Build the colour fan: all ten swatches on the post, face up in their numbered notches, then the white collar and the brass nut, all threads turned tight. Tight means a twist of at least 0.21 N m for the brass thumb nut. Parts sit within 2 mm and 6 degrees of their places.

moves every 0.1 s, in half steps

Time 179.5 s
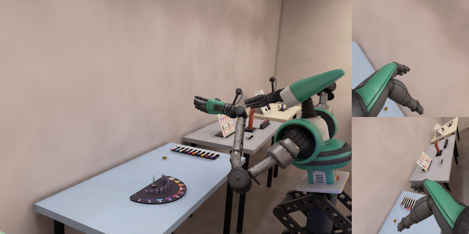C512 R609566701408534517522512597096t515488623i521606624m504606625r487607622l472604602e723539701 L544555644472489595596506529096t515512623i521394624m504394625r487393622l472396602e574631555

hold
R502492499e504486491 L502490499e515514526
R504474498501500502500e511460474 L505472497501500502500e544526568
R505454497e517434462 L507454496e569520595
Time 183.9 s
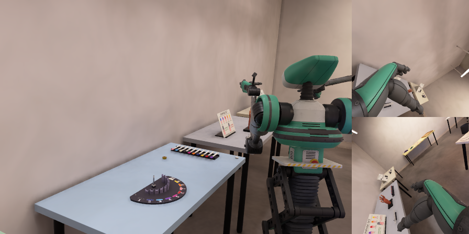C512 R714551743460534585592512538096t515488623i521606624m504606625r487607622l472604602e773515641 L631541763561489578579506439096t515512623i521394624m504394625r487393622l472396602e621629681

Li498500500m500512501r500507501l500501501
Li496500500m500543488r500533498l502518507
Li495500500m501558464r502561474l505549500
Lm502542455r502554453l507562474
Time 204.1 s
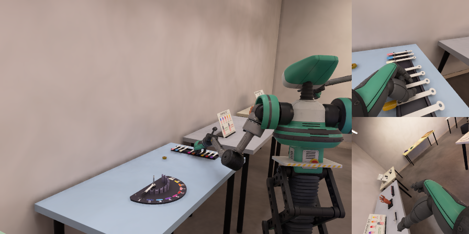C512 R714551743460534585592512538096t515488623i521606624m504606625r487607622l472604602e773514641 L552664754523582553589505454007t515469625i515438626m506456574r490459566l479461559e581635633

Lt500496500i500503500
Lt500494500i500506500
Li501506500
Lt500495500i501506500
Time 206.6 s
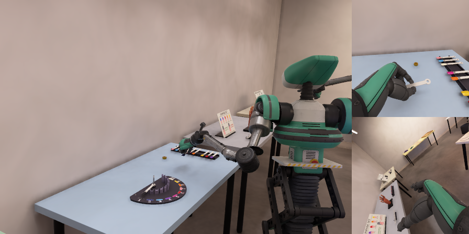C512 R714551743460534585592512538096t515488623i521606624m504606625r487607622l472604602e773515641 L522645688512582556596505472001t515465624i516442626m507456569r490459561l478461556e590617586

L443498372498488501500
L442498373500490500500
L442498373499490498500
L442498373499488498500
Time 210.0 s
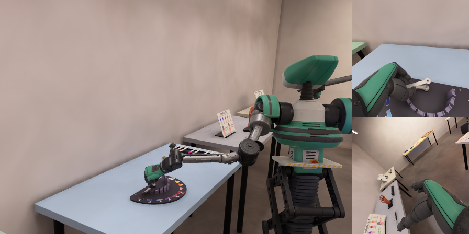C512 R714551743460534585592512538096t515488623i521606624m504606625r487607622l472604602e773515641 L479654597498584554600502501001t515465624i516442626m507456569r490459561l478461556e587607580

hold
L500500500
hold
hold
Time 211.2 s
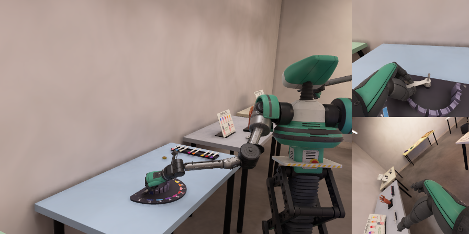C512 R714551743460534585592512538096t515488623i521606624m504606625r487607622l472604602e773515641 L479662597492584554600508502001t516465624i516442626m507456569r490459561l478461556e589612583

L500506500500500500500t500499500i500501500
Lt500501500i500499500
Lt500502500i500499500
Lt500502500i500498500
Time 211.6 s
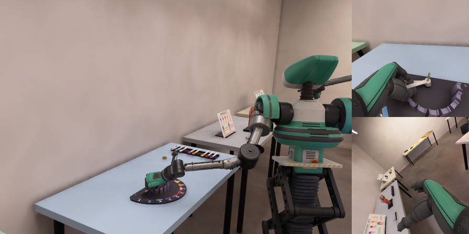C512 R714551743460534585592512538096t515488623i521606624m504606625r487607622l472604602e773515641 L479662597492584554600508502003t516467624i516441626m507456569r490459561l478461556e588613583

Lt500503500i500497500
Lt500502500i500497500
Li500497500m500500501r500500501l500500501
Li499498500m500500502r500500502l500500502
Lr500501503
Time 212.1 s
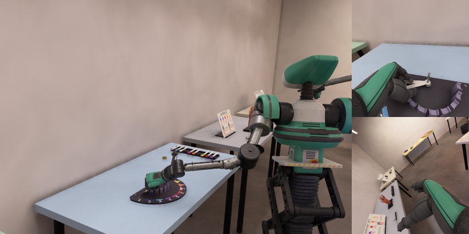C512 R714551743460534585592512538096t515488623i521606624m504606625r487607622l472604602e773515641 L479662597492584554600508502007t515469624i516437626m507456571r490459563l478461558e588612583

Lm500500502r500501503l501500502
Lm500500502
hold
L500498500m500500502r500500501
L500490500
L501476502
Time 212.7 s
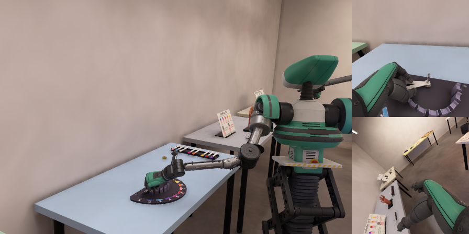C512 R714551743460534585592512538096t515488623i521606624m504606625r487607622l472604602e773515641 L479661597492584554600508502007t516469624i515437626m507456574r490460566l479461559e588612583

L503456505l500500501
L504440516500502500500i500501500
L508434538500504500500
L513440565500506500500
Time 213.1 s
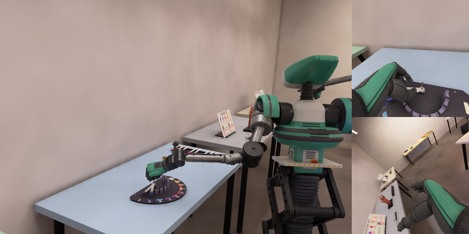C512 R714551743460534585592512538096t515488623i521606624m504606625r487607622l472604602e773514641 L481649602493584554600508501007t516469624i515438626m507456574r490460566l479461560e591609579

L518458596502508499500e515486486
L522476617502510499500e507492492
L525492629502510499500
L527498632502512499500
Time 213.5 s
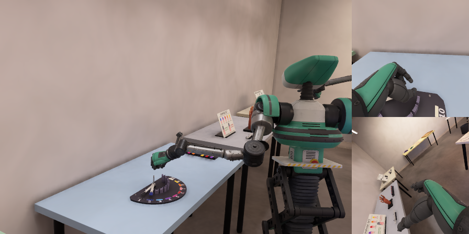C512 R714551743460534585592512538096t515488623i521606624m504606625r487607622l472604602e773515641 L485645626497584555600508495007t516469624i515438626m507456574r490460566l479461560e593607577

L526500635502512499500
L526500635502512499500
L526500635502512499500
L526500635502512499500
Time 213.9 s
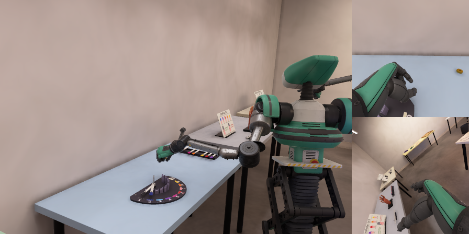C512 R714551743460534585592512538096t515488623i521606624m504606625r487607622l472604602e773515641 L491645654502583556599507486007t516469624i515438626m507456574r490460566l479461560e589609581

L527500637502510499500
L529500636500510500500
L528500634500510500500
L525500633499512498500
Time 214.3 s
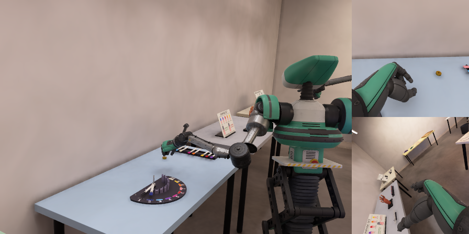C512 R714551743460534585592512538096t515488623i521606624m504606625r487607622l472604602e773515641 L497645681506583556598507479007t516469624i515438626m507456574r490460566l479461560e580614589

L526500635501512497500
L526500635502510499500e446512566
L525500633500510500500
L525498633500510500500
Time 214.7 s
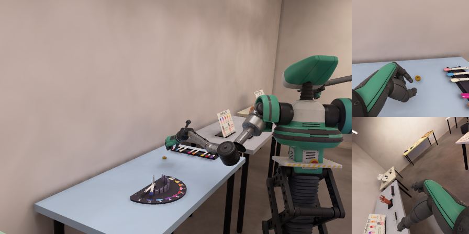C512 R714551743460534585592512538096t515488623i521606624m504606625r487607622l472604602e773515641 L503645709511583555596506472007t516469624i515438626m507456574r490460566l479461560e569616603

L527498632500512500500
L527500632502510499500
L525502633502510499500
L525504633502510499500
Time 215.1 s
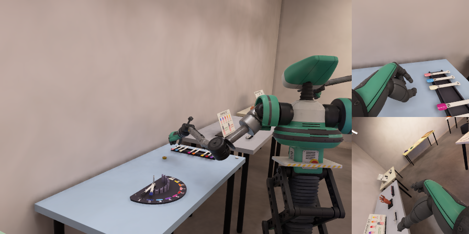C512 R714551743460534585592512538096t515488623i521606624m504606625r487607622l472604602e773515641 L509645736516582555593506464007t516469624i515438626m507456574r490460566l479461560e560616621

L525514631500510500500
L524524629500510500500
L522536621502510499500
L519542612502508499500
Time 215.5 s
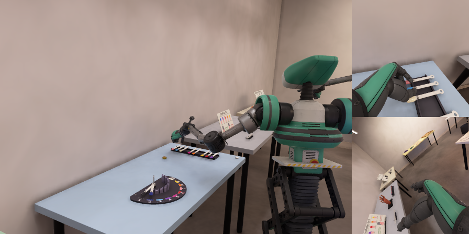C512 R714551743460534585592512538096t515488623i521606624m504606625r487607622l472604602e773515641 L514651762520582553590505457007t516469624i515438626m507456574r490460566l479461560e557614643

L518542587502506499500
L515536564
L509528536500502500500
L506518515
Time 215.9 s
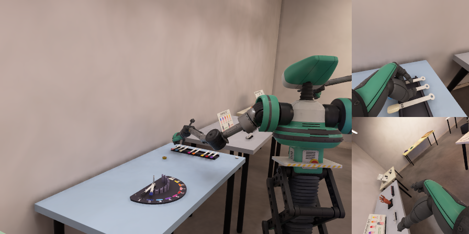C512 R714551743460534585592512538096t515488623i521606624m504606625r487607622l472604602e773515641 L516657774522582553589505455007t516469624i515438626m507456574r490460566l479461560e561615658

hold
hold
L500500500
hold
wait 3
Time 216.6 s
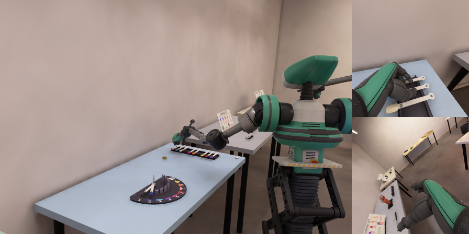C512 R714551743460534585592512538096t515488623i521606624m504606625r487607622l472604602e773515641 L516658774522582553589505455007t516469624i515438626m507456574r490460566l479461560e562615659

L502510499500502500500
L502522499
L502528499502502499500
L500526500
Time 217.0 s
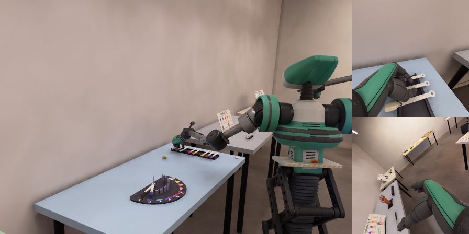C512 R714551743460534585592512538096t515488623i521606624m504606625r487607622l472604602e773515641 L517662774523581553589505454007t516469624i515438626m507456574r490460566l479461560e562616660

L500520500
L500514500
hold
hold
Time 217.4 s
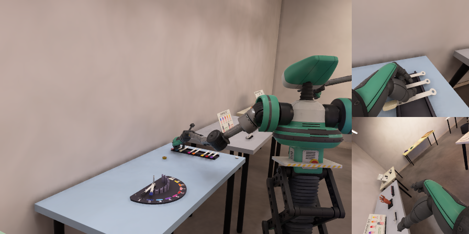C512 R714551743460534585592512538096t515488623i521606624m504606625r487607622l472604602e773515641 L517664774523581553589505454007t516469624i515438626m507456574r490460566l479461560e563617660

L500500500
Lt500495500i501506500
hold
Li501506500
Lt500499499i500503499
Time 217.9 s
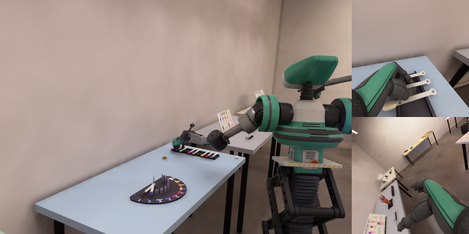C512 R714551743460534585592512538096t515488623i521606624m504606625r487607622l472604602e773515641 L517664775523581553589505454001t516466625i516442626m507456574r490460566l479461560e563617661

Lt500497499i501505498m500500498r500500499l500500498
Lt500496499m500500497r500500497
Lt500494499i500504499m500500497l500500497
Lt500495499m500500497r500500497
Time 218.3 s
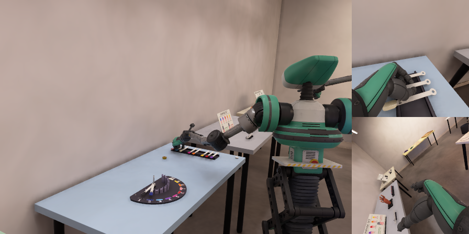C512 R714551743460534585592512538096t515488623i521606624m504606625r487607622l472604602e773515641 L517664774523581553589505454001t515465624i516443626m507456571r491460563l479461557e563617661

hold
hold
L498490487
L497476472500498500500
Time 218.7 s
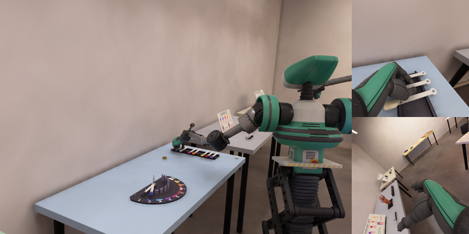C512 R714551743460534585592512538096t515488623i521606624m504606625r487607622l472604602e773515641 L517663773523582553589505454001t515465624i516443626m507456570r491460562l479461556e563617660

L491454444500494500500
L487436417500490500500
L484426389500486500500
L483428374498486501500
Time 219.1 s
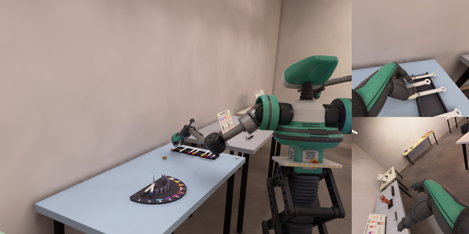C512 R714551743460534585592512538096t515488623i521606624m504606625r487607622l472604602e773515641 L513651754518582555592506462001t515465624i516443626m507456570r491460562l479461556e558616642

L480446364498484501500
L478466361499484498500e522502385
L476486357499482498500e538508391
L474494356499482498500e546508398
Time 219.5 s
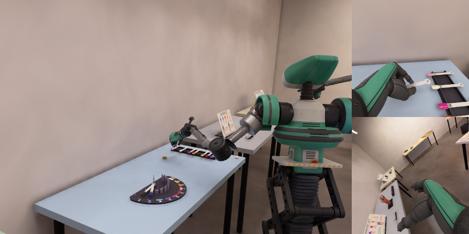C512 R714551743460534585592512538096t515488623i521606624m504606625r487607622l472604602e773515641 L508645726511582556596506474001t515465624i516443626m507456570r491460562l479461556e561616618

L473502354497482499500e555508405
L473502354497482499500e559502409
L474500356500482500500e562496414
L475500355500482500500e563490421
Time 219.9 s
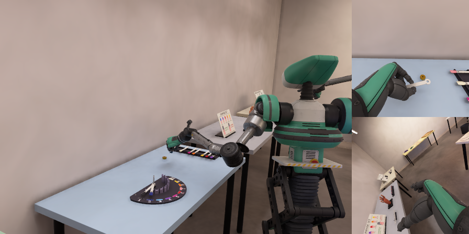C512 R714551743460534585592512538096t515488623i521606624m504606625r487607622l472604602e773514641 L502645697503582557599505486001t515465624i516443626m507456570r491460562l479461556e573617599

L474502354500482500500e562486428
L474500356500482500500e559480436
L474502356497482499500e558478441
L474498358497482499500e552474449
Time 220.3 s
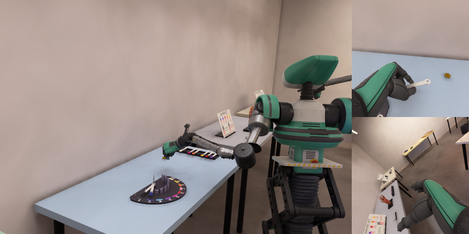C512 R714551743460534585592512538096t515488623i521606624m504606625r487607622l472604602e773515641 L496645667496583556600505499001t515465624i516443626m507456570r491460562l479461556e585613585

L474500358499482498500e551472454
L474498358500482500500e547470460
L474500356500482500500e541470466
L474500356500480500500e539490480
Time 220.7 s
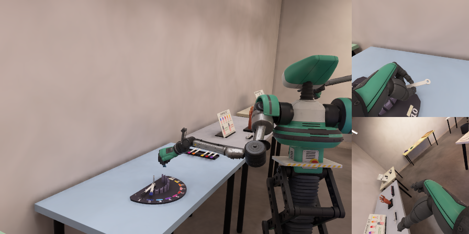C512 R714551743460534585592512538096t515488623i521606624m504606625r487607622l472604602e773514641 L490645638490583555599505511001t515465624i516443626m507456570r491460562l479461556e595607577

L473498359500480500500e534504492
L475500362498482501500e523506497
L475504369498484501500e515512503
L478510379500484500500e507512505
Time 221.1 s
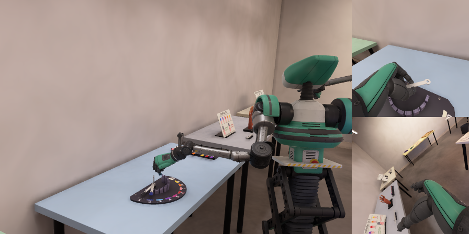C512 R714551743460534585592512538096t515488623i521606624m504606625r487607622l472604602e773515641 L485646610483583553597505524001t515465624i516443626m507456570r491460562l479461556e600608576

L483514405500486500500e497506504
L488516432498490501500
L493512465
L498508487
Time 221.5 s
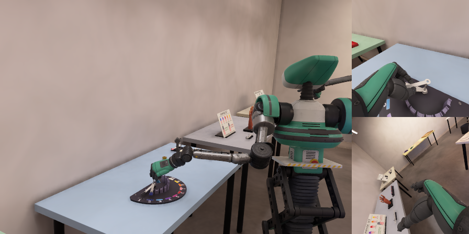C512 R714551743460534585592512538096t515488623i521606624m504606625r487607622l472604602e773515641 L483648598480583552596505529001t515465624i516443626m507456570r491460562l479461556e600609576

L499504498
hold
hold
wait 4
L502504499500496496500
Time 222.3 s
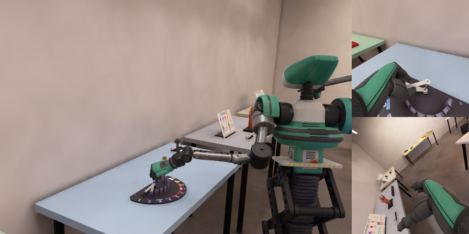C512 R714551743460534585592512538096t515488623i521606624m504606625r487607622l472604602e773515641 L483649598480583552596505529001t515465624i516443626m507456570r491460562l479461556e600609576

L504510498500492491500
L504512500
L503510501
L498510501
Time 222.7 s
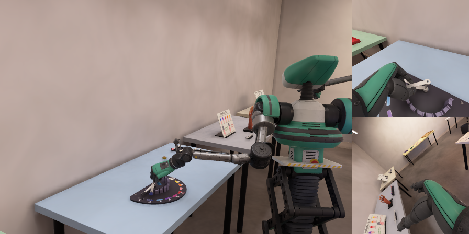C512 R714551743460534585592512538096t515488623i521606624m504606625r487607622l472604602e773515641 L483651598481584551595501532001t515465624i516443626m507456570r491460562l479461556e600609576

L496510502
L496510502
L500510500
hold
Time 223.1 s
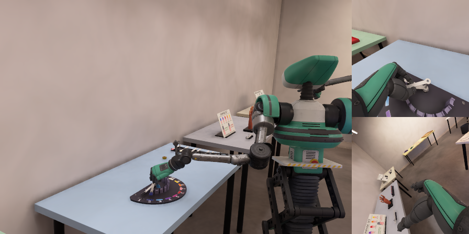C512 R714551743460534585592512538096t515488623i521606624m504606625r487607622l472604602e773515641 L483653598482584551595501532001t515465624i516443626m507456570r491460562l479461556e599610577

hold
L500500500t502496499r499499499l500499499
hold
hold
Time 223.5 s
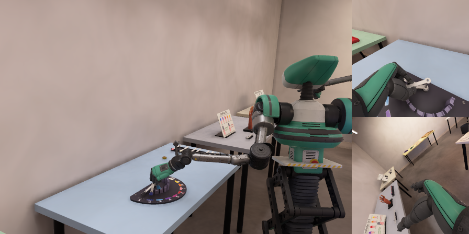C512 R714551743460534585592512538096t515488623i521606624m504606625r487607622l472604602e773515641 L483654598482584551595501532001t516465625i516443626m507456570r490459561l478460556e599610577

L500500500
hold
hold
L502496499
hold
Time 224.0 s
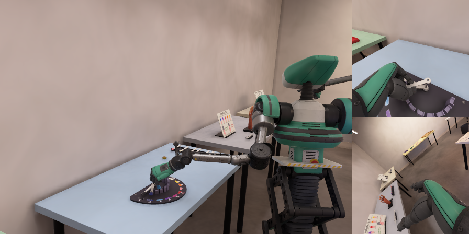C512 R714551743460534585592512538096t515488623i521606624m504606625r487607622l472604602e773515641 L483653598481584551595501532001t516465625i516443626m507456570r490459561l478460556e599610577

hold
L502502499
hold
L500502500
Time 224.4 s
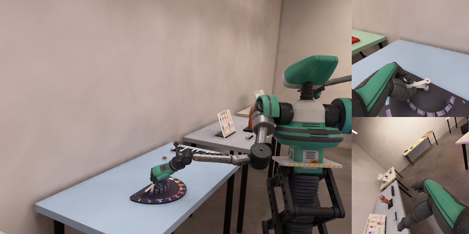C512 R714551743460534585592512538096t515488623i521606624m504606625r487607622l472604602e773515641 L483654598482584551595501532001t516465625i516443626m507456570r490459561l478460556e600610577

hold
Lt500495499
hold
hold
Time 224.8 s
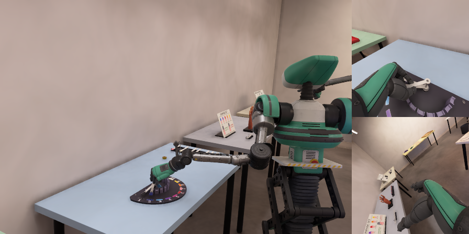C512 R714551743460534585592512538096t515488623i521606624m504606625r487607622l472604602e773515641 L483654598482584551595501532001t516465625i516443626m507456570r490459561l478460556e599610577

hold
L500512500497500504500
L500524500496502509500
L502530499497502511500
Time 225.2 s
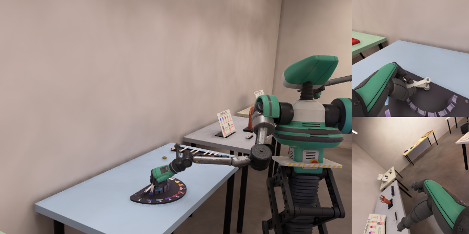C512 R714551743460534585592512538096t515488623i521606624m504606625r487607622l472604602e773515641 L483657598479584550595505531001t516465625i516443626m507456570r490459561l478460556e600611578

L500528500
L500524500500500504500
L500516500t500497499i501503499
L502508499t500499500i500501500
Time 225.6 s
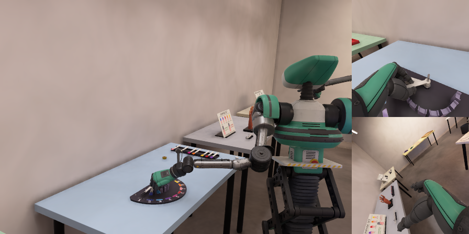C512 R714551743460534585592512538096t515488623i521606624m504606625r487607622l472604602e773515641 L483661598477584550595508531001t516465625i516443626m507456570r490459561l478460556e601614579

L500502500t500501500i500499500
Lt500501500
Lt500502500i500498500
Lt500503500i499497500
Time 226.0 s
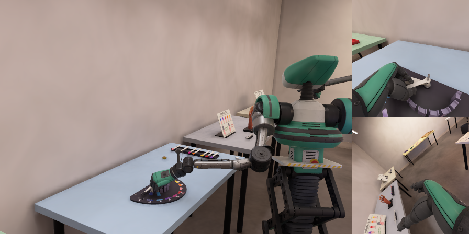C512 R714551743460534585592512538096t515488623i521606624m504606625r487607622l472604602e773515641 L483661598477584550595508531004t515467625i516441626m507456570r490459561l478460556e601614579

Lt500504500i499496500
Lt500502500i499496500m500500502r500500502l500500501
Lr500501503l500500502
Lt500499500i500499500m500500502
Lm499500502r500500502l500500502
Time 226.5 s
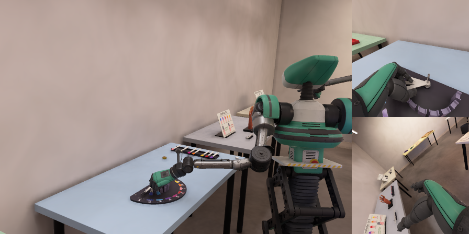C512 R714551743460534585592512538096t515488623i521606624m504606625r487607622l472604602e773515641 L483661598477584550595508531008t515469625i515437626m506456573r490460564l478460558e601614579

Lr500500502
Lm500500502
Ll501501501
hold
L500498500
L500490500
L501478502
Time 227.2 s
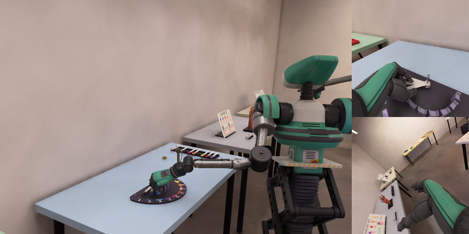C512 R714551743460534585592512538096t515488623i521606624m504606625r487607622l472604602e773515641 L483660598477584550595508531008t515469625i515437626m507456574r490460566l479461559e601614579

L502458508500502500500
L505442518500504500500i500501499
L509436545497510499500
L517442572497514499500
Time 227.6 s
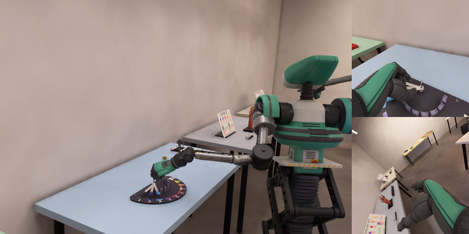C512 R714551743460534585592512538096t515488623i521606624m504606625r487607622l472604602e773515641 L485649604479584550596508527007t515469625i515438625m507456574r490460566l479461559e602611577

L524462600499518498500
L531482617499520498500
L538496627498522496500
L541498629497524499500
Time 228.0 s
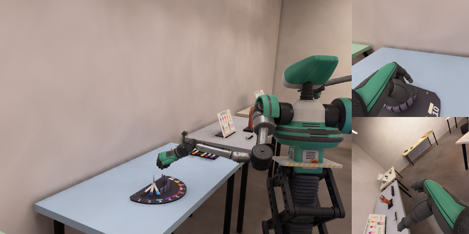C512 R714551743460534585592512538096t515488623i521606624m504606625r487607622l472604602e773515641 L492645628487585551599507513007t515469625i515438625m507456574r490460566l479461559e602611577

L547500627497524499500
L549500626499522498500
L555502625498520496500
L558500623497520499500
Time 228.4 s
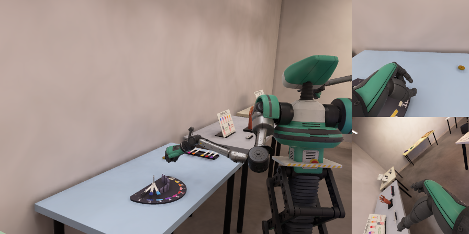C512 R714551743460534585592512538096t515488623i521606624m504606625r487607622l472604602e773515641 L503645653495586550600507498007t515469625i515438625m507456574r490460566l479461559e600615581

L562500621497522499500
L566500619497522499500
L570502619497520499500
L574502617497518499500e474522533
